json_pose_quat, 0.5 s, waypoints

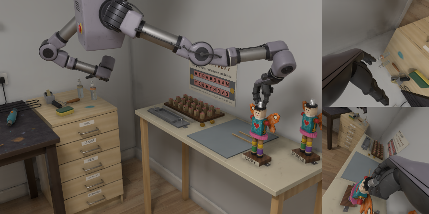R 586 -402 1076, -1 0 -100, -2 100 0, 26, tips 15 26 124, 22 67 125, 5 67 125, -11 40 66, -27 38 59. L 23 484 1012, -69 59 -42, -71 -66 24, 96, tips 15 12 123, 26 -105 124, 5 -106 125, -16 -106 122, -40 -102 103. Base. Camera -281 -1641 1643, 30 88 -37, 94 -33 -3
{"right": {"position": [0.586, -0.402, 1.076], "rotation": [0.003, 0.012, -1.000, 0.001], "gripper": 0.026, "thumb": [0.015, 0.026, 0.124], "index": [0.022, 0.067, 0.125], "middle": [0.005, 0.067, 0.125], "ring": [-0.011, 0.040, 0.066], "little": [-0.027, 0.038, 0.059]}, "left": {"position": [0.023, 0.484, 1.012], "rotation": [0.117, -0.744, 0.397, 0.524], "gripper": 0.096, "thumb": [0.015, 0.012, 0.123], "index": [0.026, -0.105, 0.124], "middle": [0.005, -0.106, 0.125], "ring": [-0.016, -0.106, 0.122], "little": [-0.040, -0.102, 0.103]}, "base": [0.000, 0.000, 0.000]}

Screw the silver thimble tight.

{"right": {"rotation": [-0.001, 0.012, -1.000, 0.000], "gripper": 0.017, "thumb": [0.015, 0.028, 0.124], "index": [0.022, 0.063, 0.125], "middle": [0.005, 0.060, 0.125], "ring": [-0.012, 0.040, 0.065]}}
